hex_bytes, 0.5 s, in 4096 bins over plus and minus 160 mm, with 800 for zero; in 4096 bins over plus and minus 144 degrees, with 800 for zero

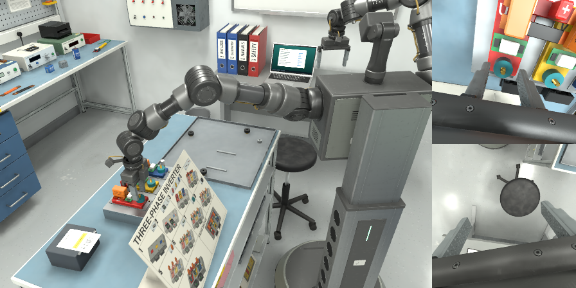R 517 581 1522, 0 100 0, -100 0 -5, 110. L -302 822 935, -1 100 -1, 29 1 96, 43. Base. Camera 928, -2 55 83, 100 3 0

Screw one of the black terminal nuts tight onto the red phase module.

8008008008008008000006DACB87097FE7F868BA2C800800800
